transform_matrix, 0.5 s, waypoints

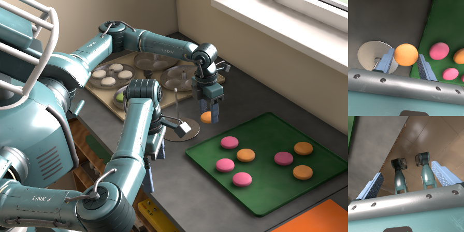R 352 0 994, 0 0 -100, 0 -100 0, 110. L 402 474 830, 1 -1 -100, 67 -75 1, 52. Base. Camera 668 -983 1824, -21 81 -55, 98 19 -9
right matrix: 1.000 -0.001 0.000 0.352 -0.001 -1.000 0.001 0.000 0.000 -0.001 -1.000 0.994; gripper: 0.110
left matrix: 0.746 0.666 0.007 0.402 0.666 -0.746 -0.005 0.474 0.002 0.009 -1.000 0.830; gripper: 0.052
base: 0.000 0.000 0.000

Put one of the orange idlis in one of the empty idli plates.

right matrix: 1.000 -0.001 0.000 0.353 -0.001 -1.000 0.001 -0.001 0.000 -0.001 -1.000 0.994
left matrix: 0.513 0.858 0.008 0.299 0.858 -0.513 0.000 0.640 0.004 0.007 -1.000 0.831; gripper: 0.051
